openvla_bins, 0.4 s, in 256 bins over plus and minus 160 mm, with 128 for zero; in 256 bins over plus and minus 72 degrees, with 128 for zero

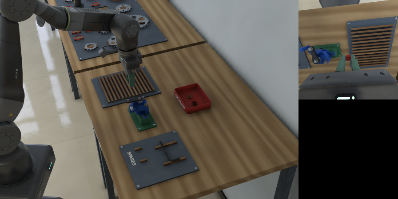R -67 -65 1429, 5 77 64, -33 -59 74, 17. Base. Camera 941, -5 -77 -63

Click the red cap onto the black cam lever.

146 146 70 128 128 128 1 128 128 128
